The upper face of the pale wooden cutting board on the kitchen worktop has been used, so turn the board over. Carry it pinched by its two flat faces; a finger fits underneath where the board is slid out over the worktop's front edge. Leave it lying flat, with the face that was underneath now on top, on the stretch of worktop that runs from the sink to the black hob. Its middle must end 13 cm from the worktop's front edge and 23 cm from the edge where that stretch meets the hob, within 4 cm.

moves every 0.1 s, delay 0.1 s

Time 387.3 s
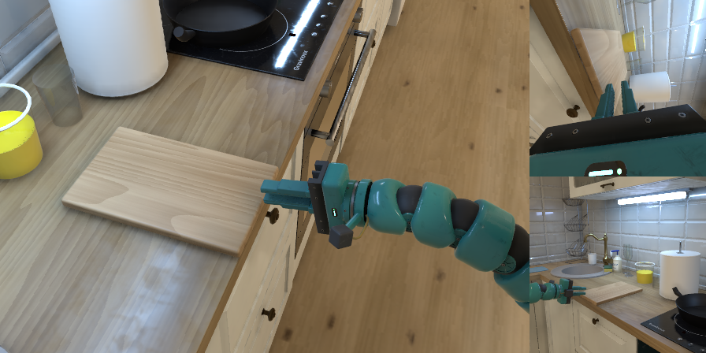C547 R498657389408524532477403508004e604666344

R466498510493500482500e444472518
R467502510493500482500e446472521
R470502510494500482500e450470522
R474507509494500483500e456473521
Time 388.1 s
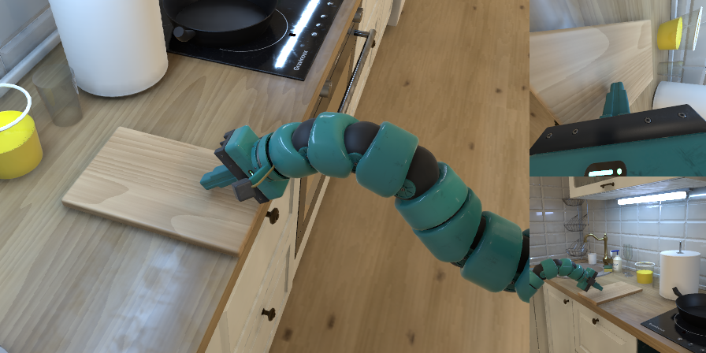C547 R476663396427564526440423521000e566646357

R501508498
R507504496
R513503494
R518503492
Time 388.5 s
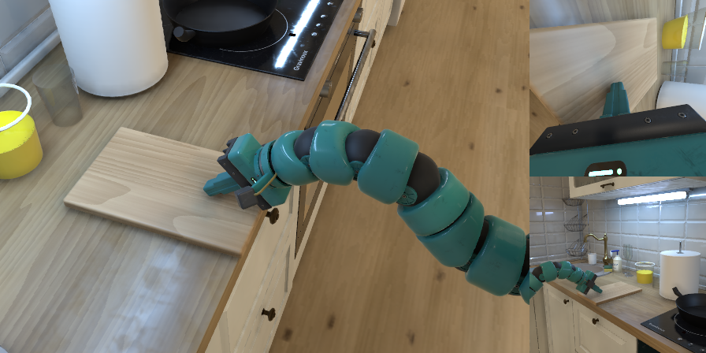C547 R477665396427564526440423521000e568648356

R519503492
R521503491
R520503492
R519503492
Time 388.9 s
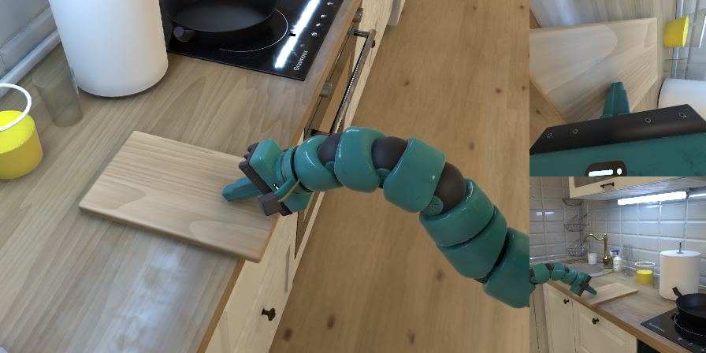C547 R486665393427564526440423521000e576651353

R517503493
R511503495
hold
hold
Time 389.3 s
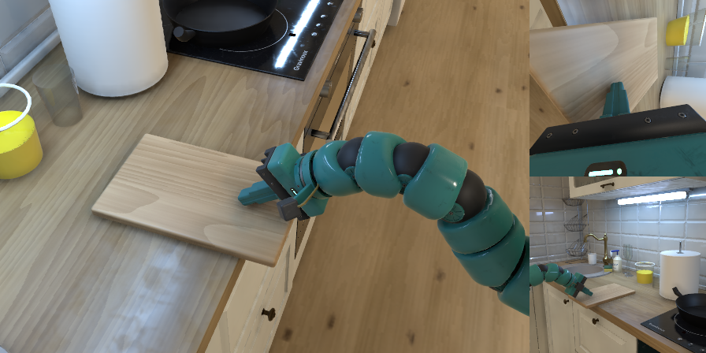C547 R491665391427563526440423521000e579652352

R504503497
R507503496500499499500
R508503496
R506502497e503501496
R506494497500500501500e502499495
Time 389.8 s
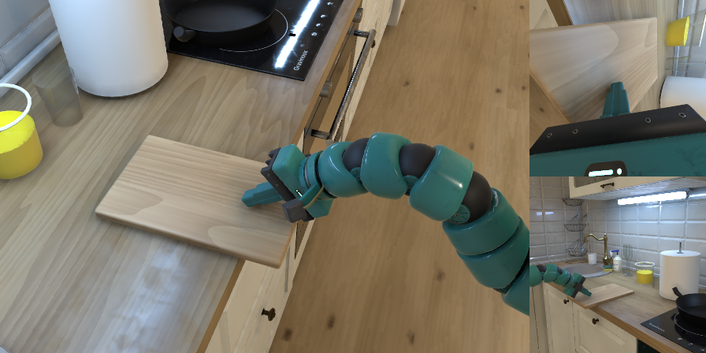C547 R492665391427563525440423520000e581653351

R506484496501500503510
R508475496503500507508
R513473494504500510516
R519477492505500514500
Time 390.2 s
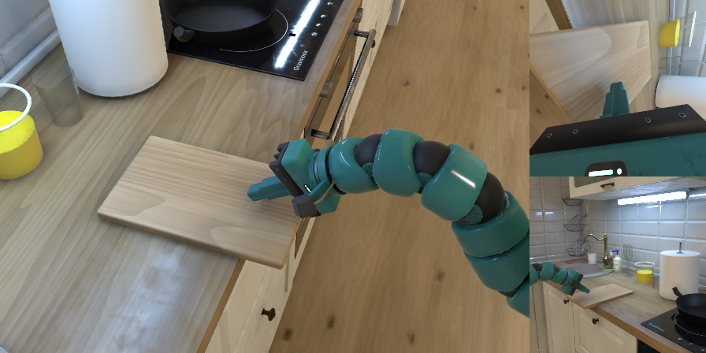C547 R495659390424559526444419519001e583653349

R524482490506500517521
R528491489507500518500e550521477
R530496488507500519525
R532505488507500520500
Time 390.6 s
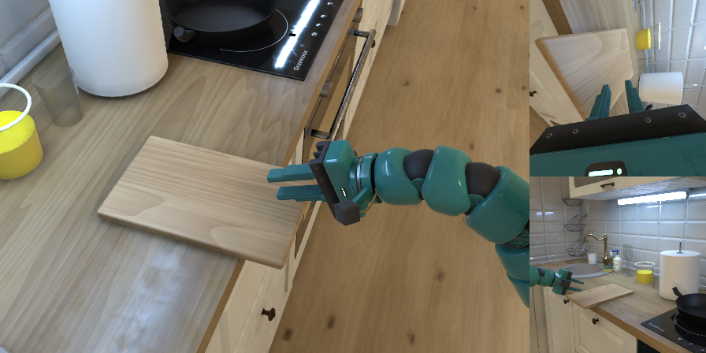C547 R506652386412536530466407511037e605661340

R532513487507500519511
R529522488507500519500
R522528491507500518500
R506532499504501512500
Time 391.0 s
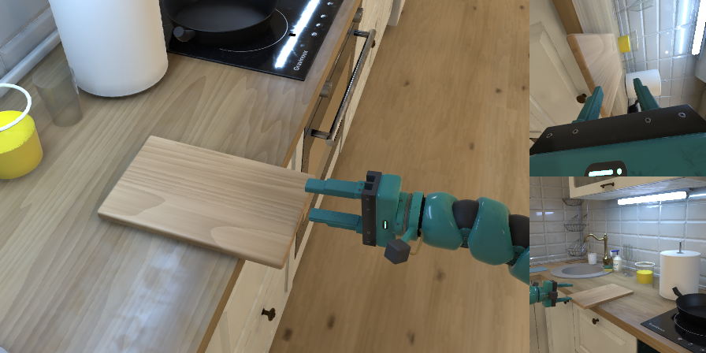C547 R517657381406512532489401504054e624668338

R488530506502501506500
R473520509
R467508511501500500503
R469500510
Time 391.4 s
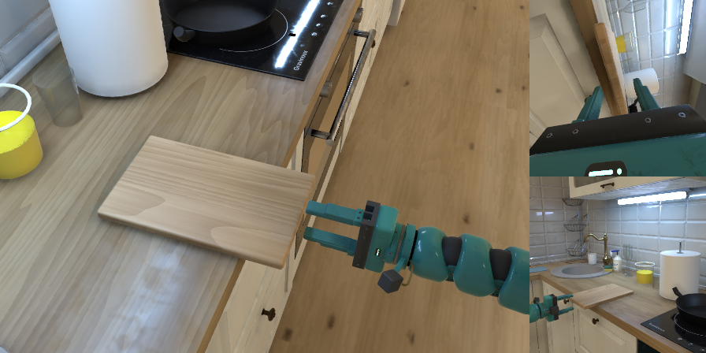C547 R514669383405500532500400500054e626674343

R474498508
R480499506
R486500504
R492499502
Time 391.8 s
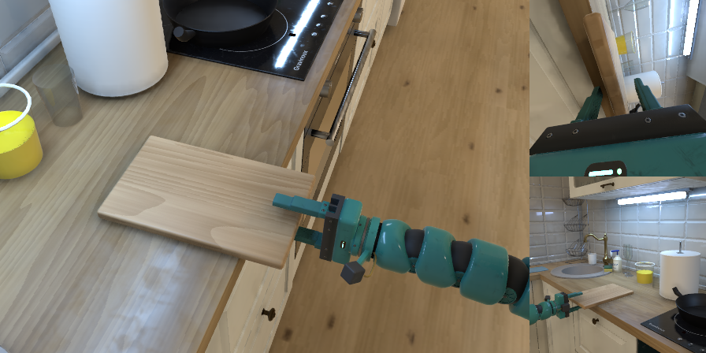C547 R502669387405500532500400499057e615674347

hold
hold
hold
hold
R500498500500500500483
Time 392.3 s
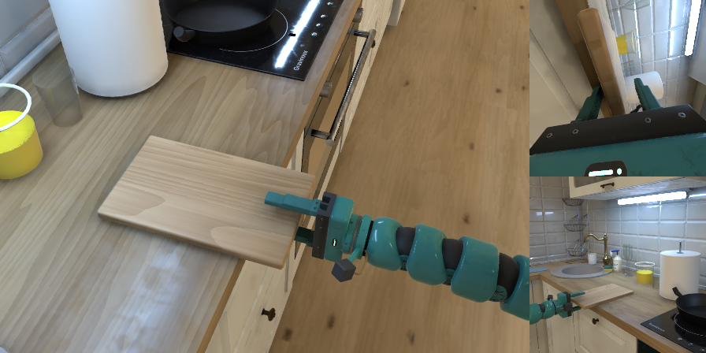C547 R500669388405500532500400500057e613674348

R499498500500500500460
R499498500500499500460
R500499499500499500460
R501499499500500500464
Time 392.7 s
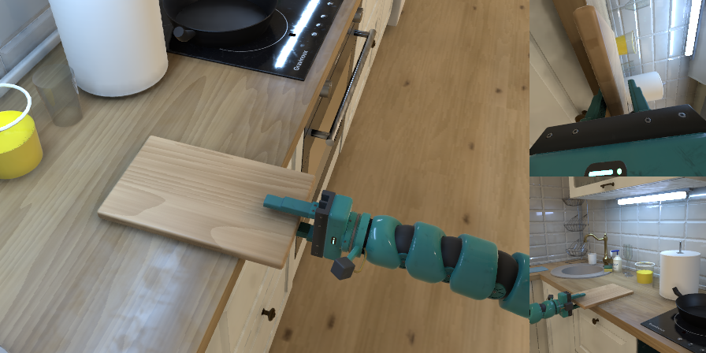C547 R499669388405500531500400500018e613674349

hold
hold
hold
hold
R500497498501500501500
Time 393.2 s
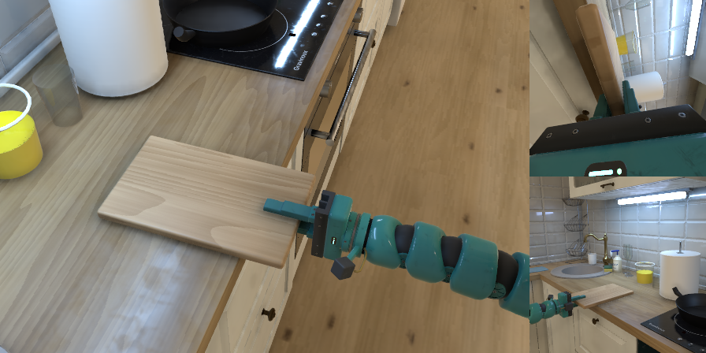C547 R499669388405501532499400500018e613674349

R501490499502500506500
R502481499504500511500
R503473501506500516500
R504470502507500518500
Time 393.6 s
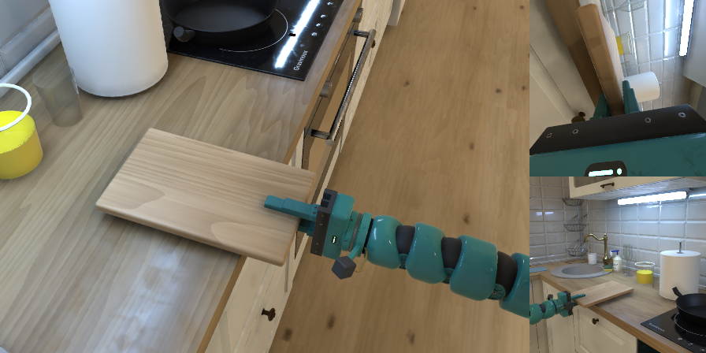C547 R500666388405493532506400498018e613675349

R506468503507500518500
R508468503506500518500e499502516
R510466504506499518500e498500518
R511466506507500519500e494500516
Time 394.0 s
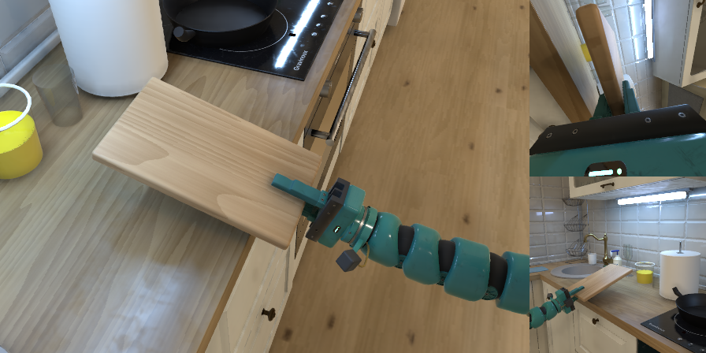C547 R502653390410468530531405490018e613676355

R511467506507500519500e491500515
R511467506507500518500
R512467506507500518500
R513469506507500518500
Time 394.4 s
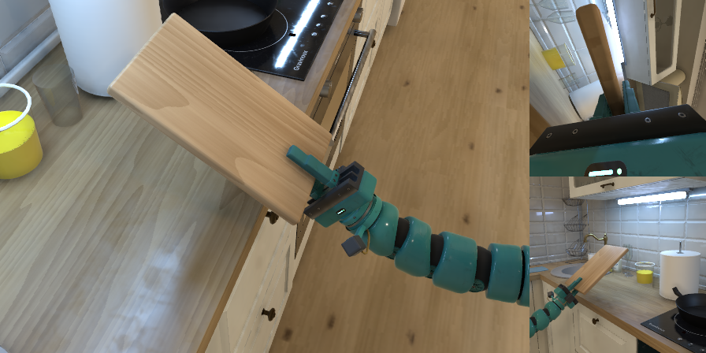C547 R507640393423442526555418482018e610676361

R512469506506500518500
R511470506506501517500
R511470504506501517500
R511473504507500517500
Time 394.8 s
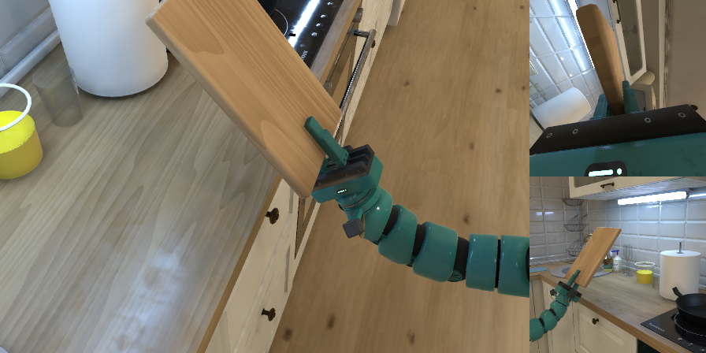C547 R512628396441422520574438475018e603675365

R509472503507500518500
R508475502506500517500
R505477500505500515500
R504481499504500513500
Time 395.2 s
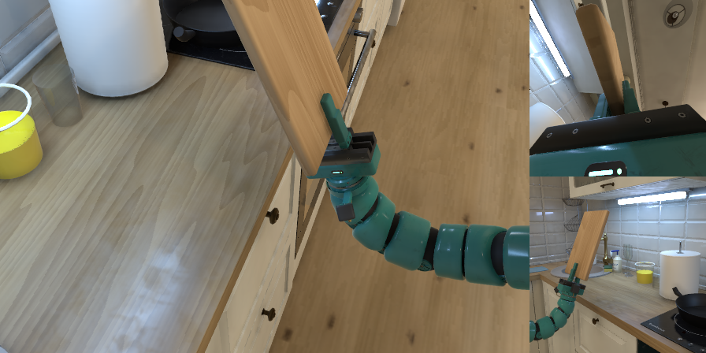C547 R517619398464408512587462470018e591672369

R501487499502500507500
hold
hold
R502498498501500502500
